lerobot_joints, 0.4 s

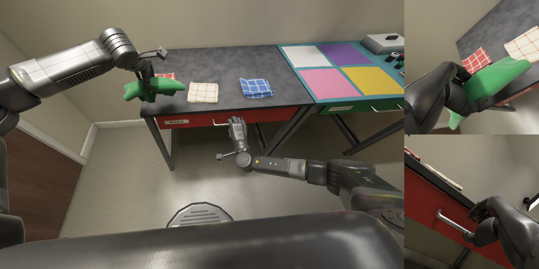R joints 35 41 -86 91 -60 -64 121, 513 -187 789, 77 0 -64, 64 0 77, 29, tips 15 25 124, 21 69 125, 4 69 125, -13 69 122, -27 72 109. L joints 88 37 -87 92 55 -70 60, 589 153 1014, 2 0 -100, -100 0 -2, 46, tips 17 -12 125, 20 -74 126, 4 -72 126, -12 -70 122, -28 -65 110. Torso joints 333. Base. Head -5 56. Camera 72 -6 1412, 54 -5 -84, -9 -100 0
{"right_j1.pos": 34.5, "right_j2.pos": 40.7, "right_j3.pos": -85.8, "right_j4.pos": 90.7, "right_j5.pos": -59.6, "right_j6.pos": -63.9, "right_j7.pos": 121.5, "right_grip.pos": 30, "right_thumb_x.pos": 14.8, "right_thumb_y.pos": 25.1, "right_thumb_z.pos": 124.3, "right_index_x.pos": 21.1, "right_index_y.pos": 68.9, "right_index_z.pos": 125.3, "right_middle_x.pos": 3.6, "right_middle_y.pos": 69.1, "right_middle_z.pos": 125.1, "right_ring_x.pos": -12.9, "right_ring_y.pos": 69.4, "right_ring_z.pos": 122.0, "right_little_x.pos": -27.3, "right_little_y.pos": 71.6, "right_little_z.pos": 108.9, "left_j1.pos": 88.3, "left_j2.pos": 36.8, "left_j3.pos": -87.2, "left_j4.pos": 92.0, "left_j5.pos": 55.2, "left_j6.pos": -70.4, "left_j7.pos": 60.5, "left_grip.pos": 47, "left_thumb_x.pos": 17.0, "left_thumb_y.pos": -12.4, "left_thumb_z.pos": 124.8, "left_index_x.pos": 19.6, "left_index_y.pos": -74.2, "left_index_z.pos": 126.0, "left_middle_x.pos": 3.8, "left_middle_y.pos": -71.9, "left_middle_z.pos": 125.7, "left_ring_x.pos": -12.3, "left_ring_y.pos": -70.1, "left_ring_z.pos": 121.8, "left_little_x.pos": -27.9, "left_little_y.pos": -64.8, "left_little_z.pos": 109.6, "t1.pos": 333.4, "forward.pos": 0.0, "left.pos": 0.0, "turn_left.pos": 0.0, "pan.pos": -5.0, "tilt.pos": 55.9}

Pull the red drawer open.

{"right_j1.pos": 34.9, "right_j2.pos": 39.1, "right_j3.pos": -85.7, "right_j4.pos": 87.1, "right_j5.pos": -60.2, "right_j6.pos": -62.6, "right_j7.pos": 123.2, "right_grip.pos": 30, "right_thumb_x.pos": 14.9, "right_thumb_y.pos": 24.8, "right_thumb_z.pos": 124.4, "right_index_x.pos": 21.1, "right_index_y.pos": 68.5, "right_index_z.pos": 125.3, "right_middle_x.pos": 3.6, "right_middle_y.pos": 69.0, "right_middle_z.pos": 125.2, "right_ring_x.pos": -12.9, "right_ring_y.pos": 70.0, "right_ring_z.pos": 122.0, "right_little_x.pos": -27.2, "right_little_y.pos": 72.0, "right_little_z.pos": 108.9, "left_j1.pos": 88.5, "left_j2.pos": 36.9, "left_j3.pos": -87.1, "left_j4.pos": 92.0, "left_j5.pos": 55.4, "left_j6.pos": -70.6, "left_j7.pos": 60.3, "left_grip.pos": 32, "left_thumb_x.pos": 19.3, "left_thumb_y.pos": -57.9, "left_thumb_z.pos": 110.6, "left_index_x.pos": 19.9, "left_index_y.pos": -48.1, "left_index_z.pos": 118.4, "left_middle_x.pos": 4.5, "left_middle_y.pos": -57.0, "left_middle_z.pos": 120.7, "left_ring_x.pos": -11.9, "left_ring_y.pos": -64.6, "left_ring_z.pos": 119.9, "left_little_x.pos": -27.7, "left_little_y.pos": -64.5, "left_little_z.pos": 109.5, "t1.pos": 333.6, "forward.pos": 0.0, "left.pos": 0.0, "turn_left.pos": 0.0, "pan.pos": -4.8, "tilt.pos": 55.9}
